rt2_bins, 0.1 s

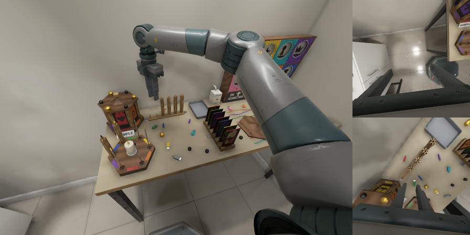R 689 -60 182, 0 0 -100, -86 -51 0, 32. L 458 536 295, 0 0 -100, 0 -100 0, 128. Base. Head -16 42. Camera 135 -21 528, 71 -21 -67, -27 -96 0

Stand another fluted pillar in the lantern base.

0 134 121 127 128 128 128 191 128 128 128 128 128 128 0 128 128 128 128 128
